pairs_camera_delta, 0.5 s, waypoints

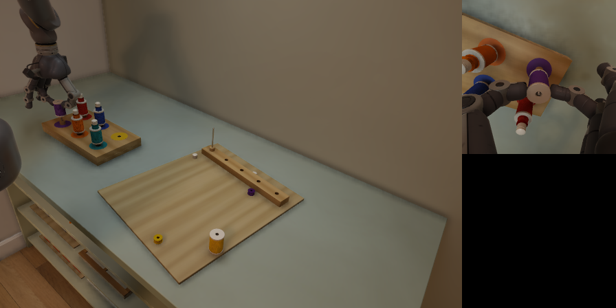R -575 -161 1102, -8 85 52, -95 -22 22, 29, tips 0 -28 157, 30 95 176, 0 24 159, -30 107 171. Base. Camera 606, 8 -84 -53

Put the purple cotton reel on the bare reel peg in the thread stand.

position x=-2 y=+18 z=+12 rotation rx=+0.3 ry=-0.1 rz=+0.1 grip=+9 thumb thumb_x=+0 thumb_y=-5 thumb_z=+0 index index_x=+0 index_y=+0 index_z=+0 middle middle_x=+0 middle_y=+4 middle_z=+0 ring ring_x=+0 ring_y=-1 ring_z=+1 | base forward=+0 left=+0 turn_left=+0.0
